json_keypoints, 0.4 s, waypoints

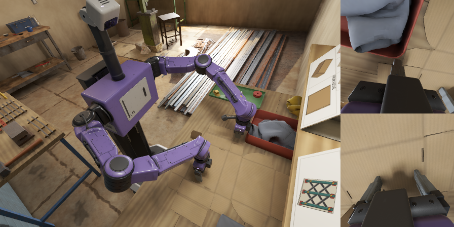R 520 -70 16, 9 0 -100, 4 -100 0, 91. L 618 196 42, 0 0 -100, 4 -100 0, 0. Base. Camera 649 -418 815, -44 56 -71, 85 51 -13
{"right": {"points": [509.1, -70.3, 135.4, 517.6, -14.4, 15.9, 521.9, -125.2, 15.8]}, "left": {"points": [617.3, 196.3, 161.9, 618.1, 186.3, 41.9, 617.2, 206.3, 41.9]}, "base": [0.0, 0.0, 0.000]}

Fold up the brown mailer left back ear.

{"right": {"points": [509.3, -70.9, 123.3, 517.7, -14.3, 4.1, 522.0, -125.2, 3.4]}, "left": {"points": [620.5, 191.6, 131.5, 620.9, 181.7, 11.5, 620.1, 201.7, 11.5]}, "base": [0.0, 0.0, -0.001]}
